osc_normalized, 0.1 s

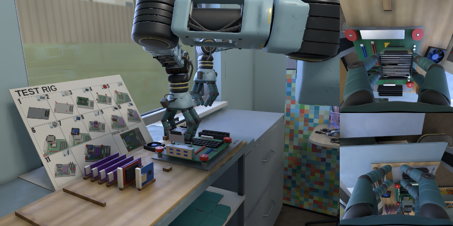R 506 -189 135, 0 13 -99, -100 2 0, 17, tips 19 -17 131, 19 16 132, -19 17 131, -19 -17 131. L 454 73 87, -1 0 -100, 100 0 -1, 48, tips 19 32 130, 19 -33 131, -19 -32 131, -19 33 131. Base. Camera -5 783 342, 56 -80 -22, -82 -56 -5

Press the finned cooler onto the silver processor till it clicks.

[0.000, 0.000, 0.000, 0.000, 0.000, 0.000, 0.70, 0.000, 0.000, 0.000, 0.000, 0.000, 0.000, 0.000, 0.000, 0.000, 0.000, 0.000, 0.000, -0.002, 0.001, -0.012, 0.000, 0.000, 0.000, 0.40, 0.000, 0.000, 0.000, 0.000, 0.000, 0.000, 0.000, 0.000, 0.000, 0.000, 0.000, 0.000, 0.000, 0.000, 0.000]
